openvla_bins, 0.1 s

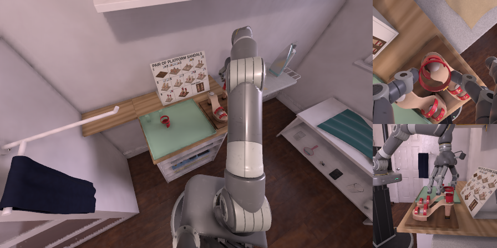R 292 -298 893, 7 45 89, 94 26 -20, 51, tips 0 -39 175, 30 95 176, 0 36 178, -30 95 176. Camera 756, 0 -57 -82

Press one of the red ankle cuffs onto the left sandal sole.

128 129 129 128 128 128 61 128 128 128 128 128 128 128 128 128 128 128 128
